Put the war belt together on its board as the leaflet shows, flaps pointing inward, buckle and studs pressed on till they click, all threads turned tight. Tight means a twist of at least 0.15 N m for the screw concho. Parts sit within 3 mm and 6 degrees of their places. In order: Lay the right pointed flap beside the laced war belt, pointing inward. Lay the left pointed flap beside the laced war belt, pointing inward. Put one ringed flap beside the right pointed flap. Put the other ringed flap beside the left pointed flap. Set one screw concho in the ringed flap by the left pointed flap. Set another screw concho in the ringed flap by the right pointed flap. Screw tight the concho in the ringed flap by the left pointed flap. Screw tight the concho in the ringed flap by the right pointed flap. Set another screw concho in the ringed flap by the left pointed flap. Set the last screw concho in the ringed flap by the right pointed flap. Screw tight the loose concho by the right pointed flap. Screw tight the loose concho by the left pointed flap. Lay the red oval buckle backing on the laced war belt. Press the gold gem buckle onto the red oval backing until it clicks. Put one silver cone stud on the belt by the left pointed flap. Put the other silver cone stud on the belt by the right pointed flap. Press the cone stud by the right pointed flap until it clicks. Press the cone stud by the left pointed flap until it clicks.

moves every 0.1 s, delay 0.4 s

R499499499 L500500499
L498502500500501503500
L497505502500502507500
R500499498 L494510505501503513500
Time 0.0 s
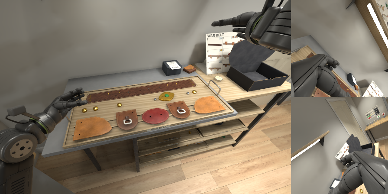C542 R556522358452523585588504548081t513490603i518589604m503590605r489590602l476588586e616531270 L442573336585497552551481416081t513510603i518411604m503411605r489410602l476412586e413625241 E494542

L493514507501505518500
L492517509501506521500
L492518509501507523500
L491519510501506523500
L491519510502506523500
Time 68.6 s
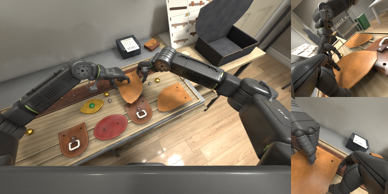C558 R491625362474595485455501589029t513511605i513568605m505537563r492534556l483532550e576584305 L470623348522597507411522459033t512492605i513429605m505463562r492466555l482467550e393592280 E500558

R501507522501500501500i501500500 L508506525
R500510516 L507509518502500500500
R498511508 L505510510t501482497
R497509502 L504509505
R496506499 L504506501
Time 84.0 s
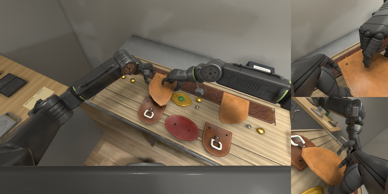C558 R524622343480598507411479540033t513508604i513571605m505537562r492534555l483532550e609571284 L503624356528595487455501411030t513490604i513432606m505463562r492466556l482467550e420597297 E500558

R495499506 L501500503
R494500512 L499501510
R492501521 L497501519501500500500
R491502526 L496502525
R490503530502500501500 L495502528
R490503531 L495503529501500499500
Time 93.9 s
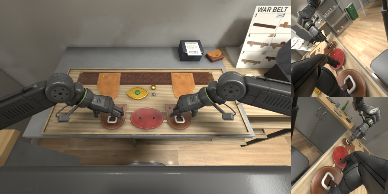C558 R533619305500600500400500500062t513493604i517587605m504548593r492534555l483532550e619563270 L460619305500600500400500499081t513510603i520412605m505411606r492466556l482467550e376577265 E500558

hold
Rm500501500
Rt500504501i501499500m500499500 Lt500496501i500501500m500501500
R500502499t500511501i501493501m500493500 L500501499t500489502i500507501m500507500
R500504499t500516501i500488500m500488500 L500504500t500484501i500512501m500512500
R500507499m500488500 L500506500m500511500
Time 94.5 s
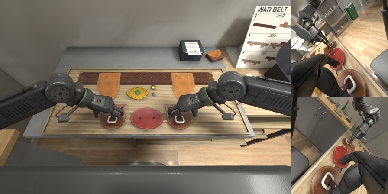C558 R533619305500600500400500500081t513490603i519588605m505589605r492534555l483532550e619563270 L460619305500600500400500499081t513510603i520412605m505411606r492466556l482467550e376577265 E500558

R500508499t499504500m500490500 L501507501t500497500m500510500
R500508500t499502500m500495500 L501508501t500498500i500499499m500505500
R500508500i500498500m500497500 L501508501i500502499m500504500
R500508500 L500508501
R500508499 L500508500t500501500i500499500m500500499
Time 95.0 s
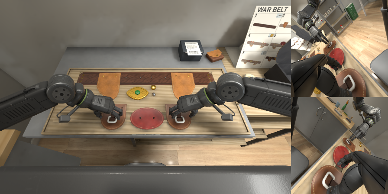C558 R533621305500600500400500500057t513505605i520575605m505576605r492534555l483532550e619564270 L460621305500600500400500499059t513495605i520425606m505423606r492466556l482467550e376578265 E500558

R500508499 L500508500500501500500t500494499i500501500m500503499r500500499l500500499
R500508499 L500508500t499500500m500501500l500501500
R500509499 L500509500m500500501l500501500
R500511499 L500510500t500503500l500500501
R500512499 L500512500t500501500m500499500
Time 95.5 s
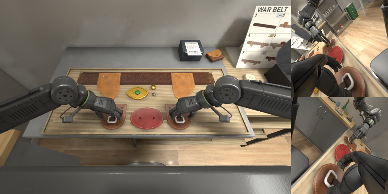C558 R533625306500600500400500500054t512506605i520573605m505573605r492534555l483532550e618565271 L460625306500600500400500500056t513494605i520425605m505427605r492466556l482467550e377579265 E500558

R500513499 L500512499r500500501l500499500
R500510499 L500510499
hold
hold
Ri500499500m500499500 Lt500499500i500501500m500501500
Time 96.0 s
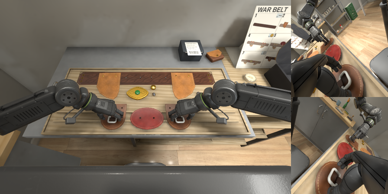C558 R533629306500600500400500500054t512506605i520573605m505573605r492534555l483532550e618567271 L461629306500600500400500500055t512494605i520427605m505427605r492466555l482467550e378581265 E500558

Rt500504500i500495500m500495500 Lt500495500i500505500m500505500
Li500505500
Rt500504500i500495500m500495500 Lt500496500i500505500m500505500
Rt500504500i500495500m500501500 Lt500496500i500505500m500505500
Rt500504500i500495500 Lt500496500i500505500m500505500
Rt500504500i500495500 Lt500496500i500505500m500505500
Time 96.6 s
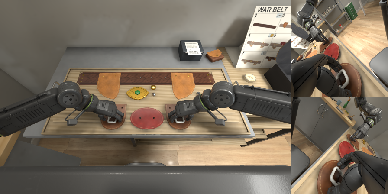C558 R533631306500600500400500500050t512508605i519570605m505571605r492534555l483532550e618568271 L461631306500600500400500500050t513492605i520430605m505430605r492466556l482467550e378582265 E500558

Rt500504500i500495500 Lt500496500i500505500m500505500
Rt500504500i501500500 Lt500501500i500505500m500500499
Rt501505499i500498499m500497499 Lt500495499i500501500m500502499r500500499
Rt501512498i499495499m500494499r500500498l500500498 Lt501488498i500503499m500505498r500500498l501500498
Rt502517496i499490498m500491498 Lt502480496i499506498m500509498
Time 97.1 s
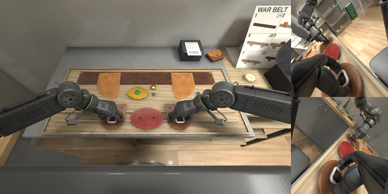C558 R533631306500600500400500500041t512513605i520563605m505570605r492534555l483532550e618568271 L461631306500600500400500500038t513487605i520437605m505436606r492466556l482467550e378582265 E500558

Rt501515497r500500497 Li499508499r500500497
Rt501516497i499487498m500493499l501500498 Lt501482497i499509499m500510498l500500498
Rr500500498 Lr500500498
Rr500500498l501500498 Li499509498r500500498l500500498
Rt502517496r500500498l500500498 Lt501482496r500500498l501500498
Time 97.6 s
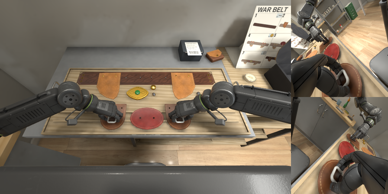C558 R533631306500600500400500500036t512516604i520564605m505566604r492534553l482532548e618568271 L461631306500600500400500500036t513486604i520438605m505437605r492466554l482467549e378582265 E500558

hold
Rt503518496r500500498l500500498 Lr500500498l500500498
hold
hold
L501500499r500499498l500499499
Rr500501499l500501499
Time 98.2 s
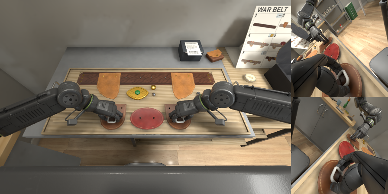C558 R533631306500600500400500500035t512516604i520563605m505564605r492534549l482533544e618568271 L460631306500600500400500500036t513486604i520438605m505437605r492466549l482467545e378582265 E500558

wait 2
R500493499 L501493499
R501487502r499501499l500501500 L500486502t501481496r499499499l500499499
R503481513 L497481513
R507480526 L493481526
R511486540 L489486541
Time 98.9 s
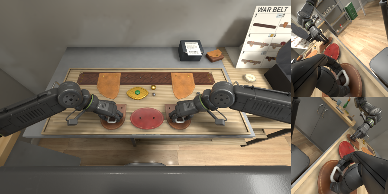C558 R533630306500600500400500500035t512516604i520563605m505564605r492534548l482534543e618568271 L461630306500600500400500500036t513486604i520438605m505438605r492465548l482466543e378582265 E500558

R513492550 L487492550
R515497555 L485496556
R515498558e485501526 L485498558
R516498558 L485499558e519500531
R516498558 L485499558e519493534
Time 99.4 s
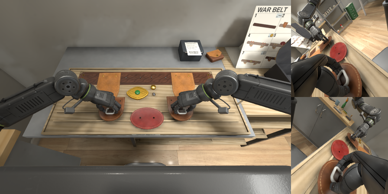C558 R536625317500600500400500500035t513516604i520563605m505564605r491535547l482534543e616566275 L458624318500600500400500500036t513486604i520438605m505438605r491464547l482465543e380582271 E500558

R516499558 L484499558e519486536
R515500556 L485500556e520482537
R512504547 L487504547e519486531
R509509535 L490508535
R506512520 L493511520
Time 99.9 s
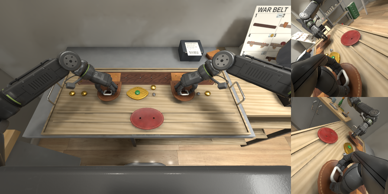C558 R543624341500600499400500499035t513516604i520563605m505564605r491535547l482534543e609567285 L452624342501600499400501501035t513486604i520438605m505438605r491464547l482465543e388581283 E500558

R503511508 L496511509
R501508501
R500504499
L500501499
hold
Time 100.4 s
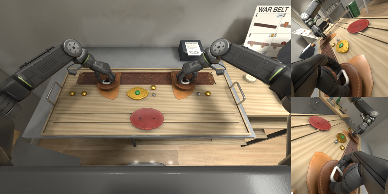C558 R546627355500600499400500499035t513516604i520563605m505564605r491535547l482534543e602570292 L448627355500600499400500500036t513486604i520438605m505438605r491464547l482465543e394578291 E500558

hold
hold
R500500499501501500500 L500500498501500499500
R500500499502502500500 L500501497502500498500
R500501499 L500501497503500498500
R500502499 L500501497504501498500
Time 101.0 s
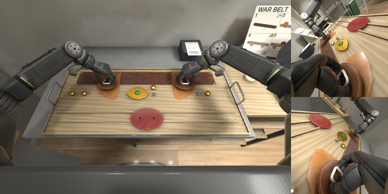C558 R546629355500600500400500500035t513516604i520563605m505564605r491535547l482534543e602570293 L448629356500600500400500500036t513486604i520438605m505438605r491464547l482465543e394579292 E500558

R500503499 L499502498
R500503499 L499504498
R500503499 L500505499501500499500
R500504499 L500505499
R500504499 L500504499
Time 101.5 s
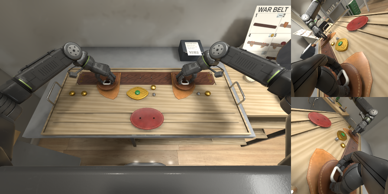C558 R547630355500600501400500501035t513516604i520563605m505564605r491535547l482534543e602571292 L448629355502600504400502501035t513486604i519438605m505438605r491464547l482465543e393579290 E500558

R500504499t502513498i499491499m500496499r500501500 L500504499t500486498i500506499m500507498
Rt500505500i500497500m500499500 Lt500495500i500502500m500503500
Rt500499500i500501500m500501500r500499500 Lt500501500i500499500m500499500
R500502499t500499500i500502500r500499500 L500501499t500501500i500499500
Rt500498500i500502500m500502501 Lt500502500i500498500m500498500
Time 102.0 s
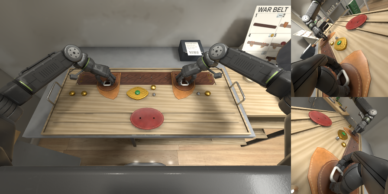C558 R547631356500600502400500501035t513516604i520563605m505564604r491535547l482534543e602571292 L448631356503600504400503501036t513486604i520438605m505438605r491464547l482465543e393581290 E500558

Rt500498500i500503500m500503501 Lt500502500i500498500m500498500
Rt500494500i500506500m500507501r500500501l500500501 Lt500505500i500494500m500494500r500501501l500501501
Rt500493500i500507500m500508501r500500503l500500502 Lt500506500r500502503
Rt500493500m500509501r500499503l500499502 Lr500501505l501502504
Rt500495500i500501500m500509501r500499505l501499505 Ll501501503
Rm500509501 Lt500503500r500500502l501501505
Rt499500500m500502500r500500504 Lr500500502
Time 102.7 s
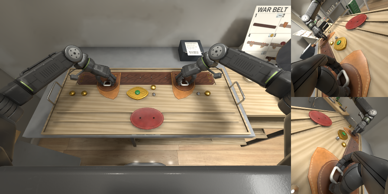C558 R546631356500600502400500501043t513512604i520568606m505566604r491535548l482534544e602572293 L448632356503600504400503501044t513489604i520433606m505432606r491465547l481465543e393581290 E500558

Rt500502500m500496500r500500502 Lt500502500l500500503
Rm500494500l500500501 Lr500500502
Rm500496500r500500501 Lr500500502l500500501
Rt500501500
Lt500501500
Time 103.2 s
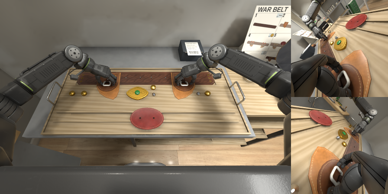C558 R546632356500600501400500501054t512506604i520571606m505575605r491534554l482533549e601572292 L448632356503600504400503501050t513492604i520431605m505430606r491466553l482467549e393581290 E500558

R499494499 L499496499r500500501
R499485499 L499486499
R494476498500504500500m500499500 L494476497500497500500t500499500m500501500
R485470497500509500500t500506500i499498500m500497500r500500499 L484470493499491500500t500493500i500503500m500503499r500500499
R475471496500515500500t500502500m500498500r501500500 L474472490499484500500t500497500i500502500m500503500r501500500
R467478495500519500500t500503500m500498500r501500500 L466479488499480500500t500497500m500502500
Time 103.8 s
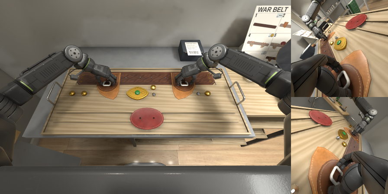C558 R546631355500600501400500501050t513508604i520571606m505571605r492534555l482533550e602571292 L448631356503600504400503501050t513493604i520431605m505430606r491466555l482467550e393580290 E500558

R463486495500522501500t501509499i500495499m500495499r500500499l500500499 L462487487498478500500t500491499i500505499m500506499r500500499l500500499
R462492495500523501500t500501500i501500500m500499500r499500500l500499500 L460492487498477500500t500499500i500501500m500501500r499500500l501500500
R462495495500523501500t500507499i500496499m500496499r499500499e493493509 L459495487498476500500m500499500
R461497495500523501500t499496500i500500501m500501500r500500501l500500501 L459497486498476500500r500500501l500500501
R461500495500523501500i500499500 L459500486499476500500
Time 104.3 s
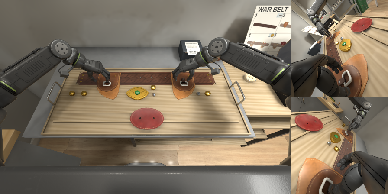C558 R538621355501600501402501518045t513511605i519569606m505568605r492534555l482533550e603567292 L439621353502600504401503484043t513489604i520433605m505433605r492466555l482467550e383575281 E500558

R461502495500524502500i500501500 L460503486499476500500
R462506495500524502500 L460507486498476500500
R461509495500524501500 L460509486498476501500
R464510495500522501500 L462510487498478501500
R469509495500519501500 L468509488499481501500
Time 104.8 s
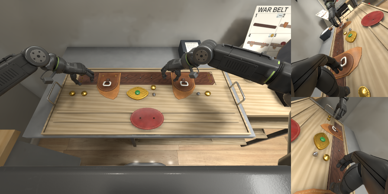C558 R523620353501600501413501549040t512513604i520566605m505566605r492534555l482533550e599566296 L422620348501600502413502451042t513488604i520434605m505433605r492466555l482467550e374569267 E500558

R478506496500514501500 L477507491499486500500
R488504497 L487503494
L495501497
R499500499
R501500500501501500500
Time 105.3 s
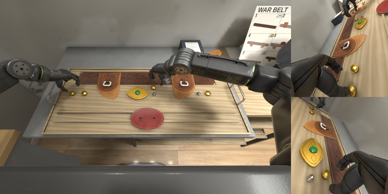C558 R508624352500600500432500573042t512512604i520567605m505566605r492534556l482533550e591571302 L407624343500600500432500427042t513488604i520434605m505433605r492466556l482467550e370563257 E500558

hold
R501499499
hold
hold
hold
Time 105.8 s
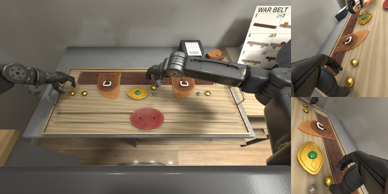C558 R506624352500600500436500577042t512512604i520567605m505566605r492534556l482533550e589572302 L405625342501600499435500424042t513488604i520434605m505433605r492466556l482467550e370562256 E500558

R502500499
R503500499 L502498499
hold
hold
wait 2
R501508498499500500500 L501508499
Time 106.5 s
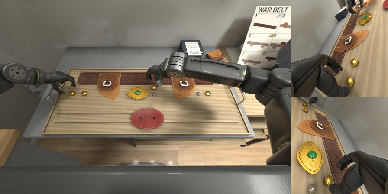C558 R506624352500600501436500577042t512512604i520567605m505566605r492534556l482533550e590572302 L405625342500600499435500424042t513488604i520434605m505433605r492466556l482467550e370562256 E500558

R502516497 L501516499501500501500
R502520497 L502520499
R502518498 L502518499
R501515498 L502514498
R501512498 L501511498
R501508499 L501507499
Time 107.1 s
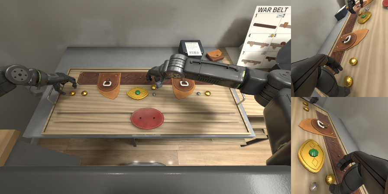C558 R507628351500600499436501577042t512512604i520567605m505566605r492534556l482533550e590574302 L405629342500600500435500424042t513488604i520434605m505433605r492466556l482467550e370564257 E500558

hold
R501501499 L501501499
Rt500503500i500498500m500498500 Lt500497500i500503500m500503500
Rt500506500i500495500m500496500 Lt500494500i500505500m500505500
Li500505500
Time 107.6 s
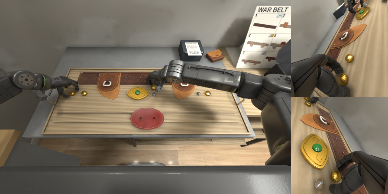C558 R507633351500600499436501577042t512512604i520567605m505566605r492534556l482533550e589576301 L405633342500600500435500424042t513488604i520434605m505433605r492466556l482467550e371566258 E500558

Ri500496500m500496500 Lt500495500i500506500m500505500
Rt500504500i500496500m500496500 Lt500496500i500506500m500505500
Ri500496500m500496500 Lt500496500i500506500m500505500
Rt500503500i500496500m500496500 Lt500496500i500506500m500505500
Rt500503500i500496500m500496500 Lt500496500i500506500m500505500
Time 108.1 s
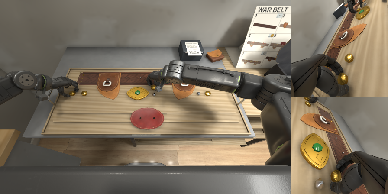C558 R507633351500600500436500577032t512517604i520562605m505562605r492534556l482533550e589576301 L405633342500600500435500424031t513482605i520439606m505438605r492466556l482467550e371566258 E500558

Rt500504500i500496500m500496500 Lt500501500i500501500m500505500
Rt500501500i500496500m500496500 Lt500493499i499504499m500502499r500500499l500500499
Rt501503500i500499500m500499500 Lt501485496i499506498m500504498r500500497l501500498
Rt501510498i499496499m500497499r500500498l500500498 Lt502479494i499509497m500506497
Rt502517495i499494498m500494498l501500498 Lt502481494m499507497l501500498
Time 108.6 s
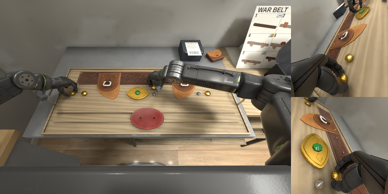C558 R507633351500600500436500577023t512521605i520556605m505557605r492534556l482533550e589576301 L405633342500600500435500424023t513481605i520446606m505445606r492466556l482467550e371566258 E500558

Rt502518494i499492497m500493497r500500497 Lt502481494i498510497m499510496r500500498l501500498
Rt501518495i499490497m500491497l501500498 Lr500500498
Ri499489497r500500498 Lr500500498l500500498
Rr500500498l500500498
Rr500500498l500500498 Lm500509497r500500498l500500498
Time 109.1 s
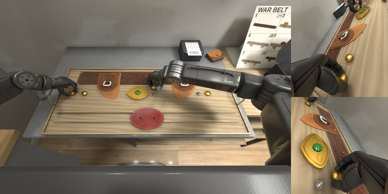C558 R507633351500600500436500577020t513523604i520556605m505556605r492534554l482533548e589576301 L405633342500600500435500424019t513477604i520446605m505444605r492466552l483467548e371566258 E500558

hold
Ri498491498m499492497r500500498l500500498
Lr500499498l500499499
R501496499 L501496499
R501489499t502518494r500501498l500501499e501492503 L501490499
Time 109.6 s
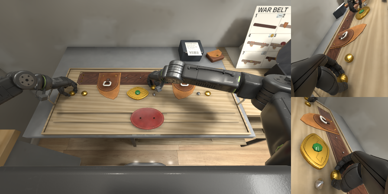C558 R507633351500600500436500577020t512523604i520555605m506555605r492534551l482533546e589576301 L405633342500600500435500424019t513477604i520446606m505445605r492466550l482467545e371566258 E500558

R506482501 L503482501500499500500e499493502
R515475504 L507475504r499499499l500499499
R528476509500502500500 L517475512
R543483515500503500500t502517495i499490497r499501499l500501499 L529483522500498500500
R554493520500504500500 L538491531500497500500
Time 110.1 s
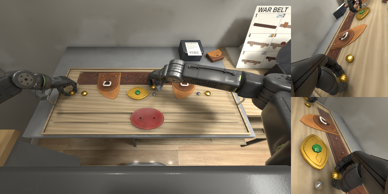C558 R507631351500600500436500577020t512523604i520556606m505555605r492534548l482534544e590574301 L405631342500600500436500424019t513477604i520446606m505445605r492465548l482466544e370564257 E500558

R560498523500505500500 L543496535500496500500
R562499523500505500500 L545498536
R563499523500505500500e521489483 L546499536501497500500
R563498522500505500500 L546499536501497500500
R562499522500506500500 L546499536501496500500
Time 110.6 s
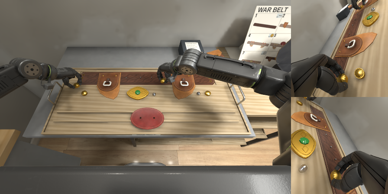C558 R523625358500600499439500579020t512523604i520555606m505555605r491535547l482535543e599569296 L416625352500600499438499422019t513477604i520446606m505445605r491465547l482465543e374568266 E500558

R556502520500505500500 L540502532
R546507517501504500500 L531508524501497500500
R531511511 L519512514
R517512505 L509513506
R506510501500501499500 L503510501
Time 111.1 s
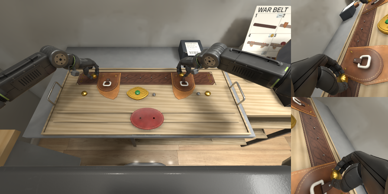C558 R548625367500600499445501584020t512523604i520555606m505555605r491535547l482535543e606566290 L434625366500600499441499419019t513477604i520446606m505445605r491465547l482465543e385576283 E500558

hold
hold
hold
hold
hold
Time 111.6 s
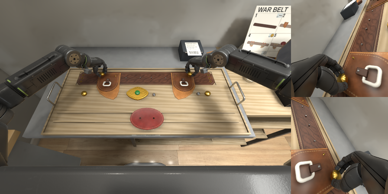C558 R556629370500600499447501585020t512523604i520555606m505555605r491535547l482535543e606567289 L439630370500600500443500418019t513477604i520446606m505445605r491465547l482465543e389579287 E500558

hold
hold
R499499499 L499499499
R498499499 L498499499
hold
hold
L500499498t501482494i499510497r500499500
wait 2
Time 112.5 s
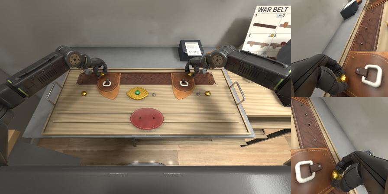C558 R556630370500600499447501585020t512523604i520555606m505555605r491535547l482535543e606567289 L439630370500600500443500418019t513477604i520446606m505445605r491465547l482465543e389579286 E500558

R501501499501500501500 L501501499
R501503499 L502502500
R501504499 L502503500
R500504499 L501503499
L500503499500500501500
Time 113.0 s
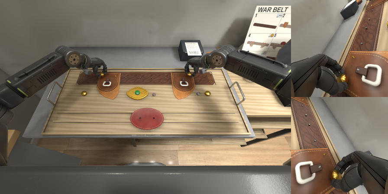C558 R556630370500600499447501585020t512523604i520555606m505555605r491535547l482535543e606567289 L438630370500600500443500418019t512477604i520447606m505445605r491464547l482465543e389579286 E500558

hold
R500500499 L500500499
hold
hold
R500500499500507500500 L500500499500507500500t502483495i498509497m500510496
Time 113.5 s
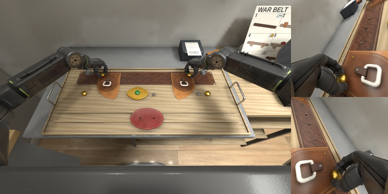C558 R556631370499600500447500585020t512523604i520555606m505555605r491535547l482535543e606568289 L439631370500600500443500418019t512477604i520447605m505445605r491464547l482465543e390579287 E500558

R500500499500514500500t502516495m500493497r500501500 L500500499500515500500e503497506
R500500499500520500500 L500499499500520500500t502484495m500509496
R500500499500522500500t502515496e498499503 L500499499500522500500i499508498
R500500499500523500500m500493498 L500499498500523500500t502484496m500508497
R500500499501523500500i498491497m500494498 L500499498500523499500
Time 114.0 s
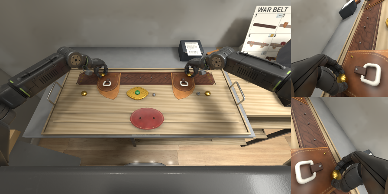C558 R556631370499600500452500588020t512523604i520555606m505555605r491535547l482535543e606568289 L439631371499600500438500422019t512477604i520447605m505445605r491464547l482465543e390579287 E500558

R500500499501523500500 L501500498500523500500
R500500499501523500500 L501500498500523500500
R501500499500523500500 L501500498500523500500
R500500499500523500500 L501500499500523500500
R500500499500523499500 L501500499500523500500
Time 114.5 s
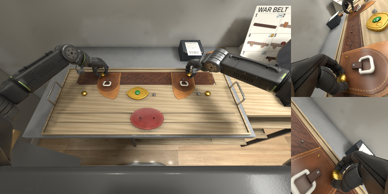C558 R556631370499600500482500598020t512522604i520555605m505555605r491536547l482535543e606569289 L439631370500600500416500445019t513478605i520447606m506445605r491464547l482465543e393579290 E500558

R501500499500523499500 L501499498500523500500
R501500499500523500500 L501499498500523500500
R501500499500523500500 L501500498500523500500e519492518
R500500499500523500500 L501500498500523500500
R500500499500522499500 L501499498500522501500e520487519
